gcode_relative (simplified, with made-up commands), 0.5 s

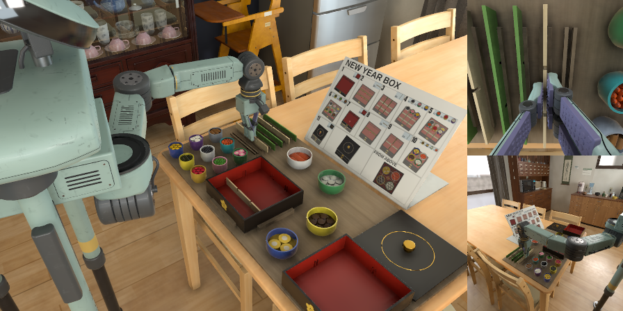R 661 403 750, 0 0 -100, -97 -23 0, 3. Base. Camera 241 -670 1523, 25 76 -60, 94 -34 -3

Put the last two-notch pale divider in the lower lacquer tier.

G91 G1 X-7.0 Y-27.8 Z59.8 A0.0 B-0.2 C1.6 S0.0
